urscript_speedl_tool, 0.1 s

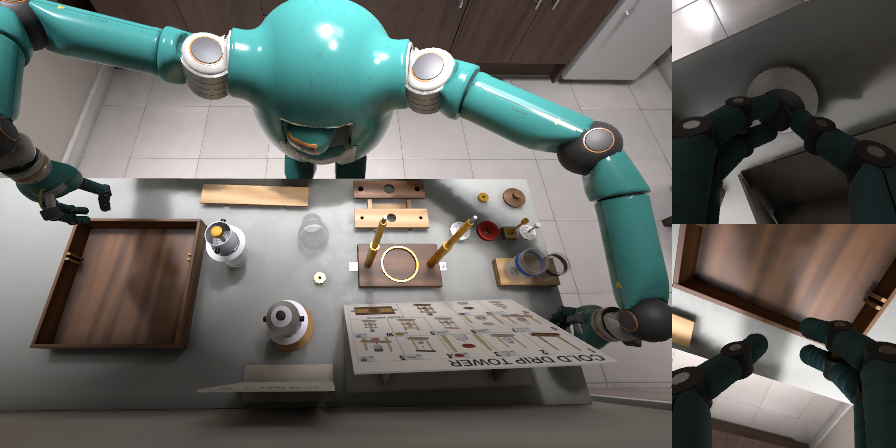R -491 603 300, -1 100 0, -90 -1 -45, 23, tips 0 -21 145, 12 20 147, -12 19 147. L 519 767 77, 1 100 1, -40 1 -92, 7, tips 0 12 145, 12 -12 146, -12 -12 146. Base. Camera 812, 2 91 41, 100 -2 0

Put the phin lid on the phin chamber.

speedl(in_tool([0.000, 0.000, 0.000, 0.00, 0.00, 0.00]), a=5) # right
rq_move(209) # right
set_thumb([0.000, 0.000, 0.000]) # right
set_index([0.000, 0.000, 0.000]) # right
set_middle([0.000, 0.000, 0.000]) # right
speedl(in_tool([0.000, 0.000, 0.000, 0.00, 0.00, 0.00]), a=5) # left
rq_move(255) # left
set_thumb([0.000, 0.000, 0.000]) # left
set_index([0.000, 0.000, 0.000]) # left
set_middle([0.000, 0.000, 0.000]) # left
set_base([0.000, 0.000, 0.00])
